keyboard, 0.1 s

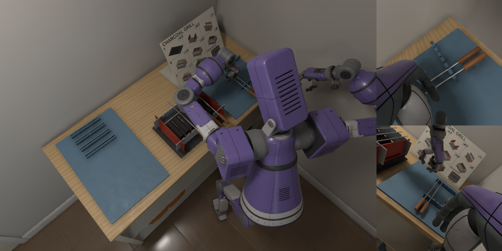R 574 969 714, 0 100 0, -75 0 66, 28, tips 15 25 124, 23 69 125, 6 68 125, -10 40 66. L 249 1097 846, -14 97 -19, -72 -23 -66, 9, tips 18 -30 107, 18 -64 108, 6 -44 74, -10 -40 66. Base. Camera 1222, 1 89 46, 100 -1 0

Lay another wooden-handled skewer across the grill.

L> d16 f6 w16 k1 j1 x1
